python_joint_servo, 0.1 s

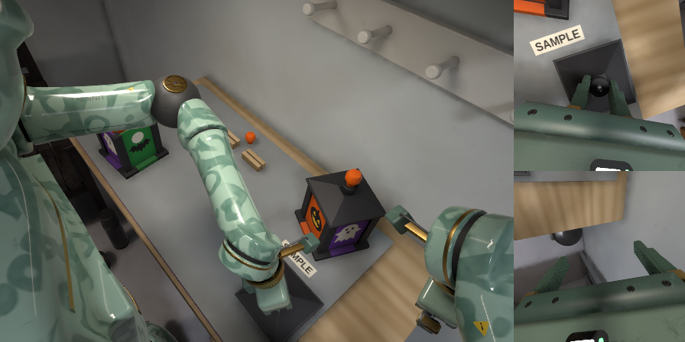R joints 94 68 -69 118 -144 113 -89, 506 -343 243, 43 -10 -90, 89 19 41, 110. L joints 94 -12 -103 95 -141 88 55, 378 -163 69, 29 -18 -94, -52 -86 0, 30. Torso joints 298. Base. Camera 162 -286 695, 46 47 -76, 76 -65 6
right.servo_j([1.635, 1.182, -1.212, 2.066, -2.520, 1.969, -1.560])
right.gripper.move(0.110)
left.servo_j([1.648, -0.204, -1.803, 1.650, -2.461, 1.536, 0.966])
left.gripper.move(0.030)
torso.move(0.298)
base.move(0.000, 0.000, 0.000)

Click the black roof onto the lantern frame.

right.servo_j([1.636, 1.180, -1.214, 2.066, -2.522, 1.971, -1.559])
left.servo_j([1.706, -0.107, -1.769, 1.767, -2.434, 1.565, 0.960])
left.gripper.move(0.020)
